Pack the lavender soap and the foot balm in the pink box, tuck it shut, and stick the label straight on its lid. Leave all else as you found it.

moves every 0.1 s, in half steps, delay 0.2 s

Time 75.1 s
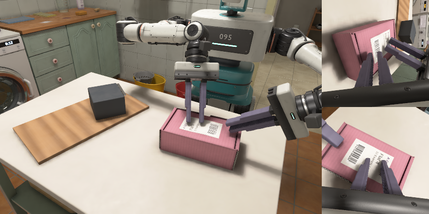C533 R527597383497582443400500504027e470553467 L552592373427557537448418525011e651573400

R531488487 L558456511500500500540
R538498486e531488478 L559456514500500500540
R537504485 L560458516500502500540
R528508490 L552462515500502500540
R513518495 L539470510502500501540
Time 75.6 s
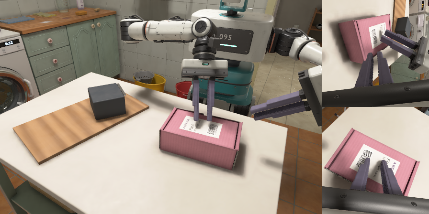C533 R535595380497582443400500504027e477550462 L568581374427557537448418525026e663569404

R503520497 L526482506502500501540
R503516499 L510494502501502498540
R502512501 L502500501501502498533
L498502499500500500500
hold
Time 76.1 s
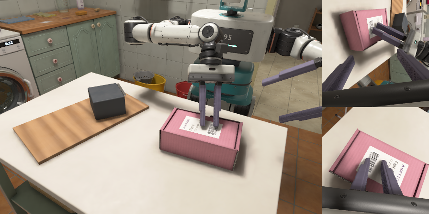C533 R537597378497582442400500504027e479551461 L575575376427558538448418525126e666567405

hold
R499502502
R499488502
R492464508
R484446517500502500540
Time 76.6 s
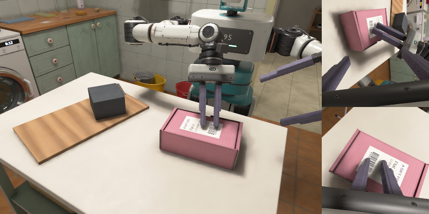C533 R537597378497582443400499504027e479551461 L575575376427557537448418525128e666567405

R464444535500504500540
R445450553500506500540
R435454564501506498540
R434456566500506500540
R434456566502506501540
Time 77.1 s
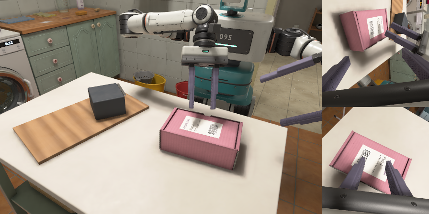C533 R528584388496582442400500507067e469545470 L575575376427557537448418525128e666567405

R436456565502506501540
R447466554502506501527
R461476536
R480488518
hold
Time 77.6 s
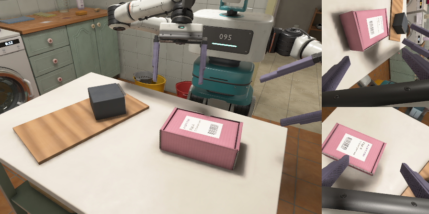C533 R512573404493582443401500512128e459542484 L575575376427557537448418525128e666567405

hold
hold
hold
hold
hold
